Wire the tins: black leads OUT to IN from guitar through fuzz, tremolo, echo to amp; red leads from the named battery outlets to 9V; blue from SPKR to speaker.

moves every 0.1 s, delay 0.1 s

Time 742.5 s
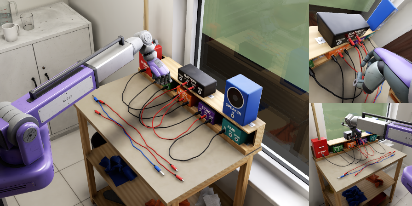C538 R505763631491599508583512445004t517531604i518565605m506536587r492531578l482532570e471711619

R463504505501480498500
R463504505501480498500
R463504505501480499500
R464504505501480499500
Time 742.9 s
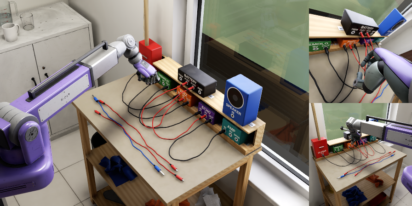C538 R489765633492599506595509470004t517531604i518565605m506536587r492531578l482532570e454713614

R464506505501480499500
R465508505501480498500
R466512505502480498500
R468515505502481499500
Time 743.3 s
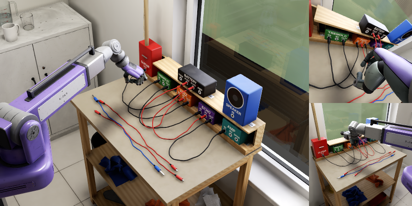C538 R475768636493600505600507498004t517531604i518565605m506536587r492531578l482532570e440716608

R469518505502480499500
R470519505502480499500
R471520504502480499500
R471522504502480500500
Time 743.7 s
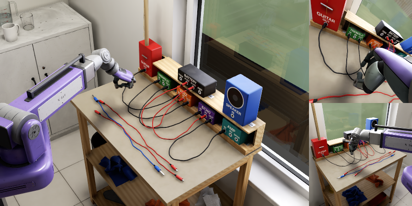C538 R462776638494600505596505527004t517531604i518565605m506536587r492531578l482532570e429723603

R471522504502481500500
R471522505502481500500
R472522506502480499500
R473522506502480499500
